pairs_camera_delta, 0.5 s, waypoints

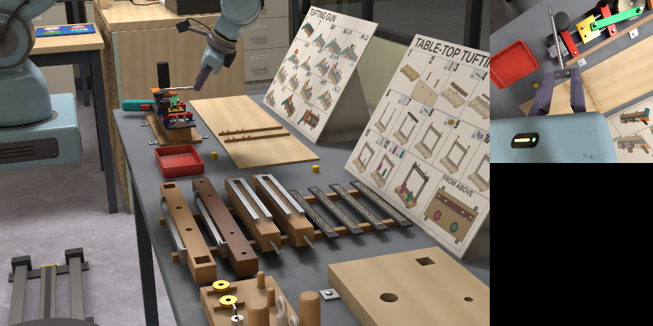R -101 -193 1506, -48 76 44, 5 -48 88, 27. Base. Camera 1218, -4 -94 -33

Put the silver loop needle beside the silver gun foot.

position x=-22 y=-7 z=+25 rotation rx=-6.3 ry=-44.2 rz=-16.1 grip=-10 | base forward=+0 left=+0 turn_left=+0.0
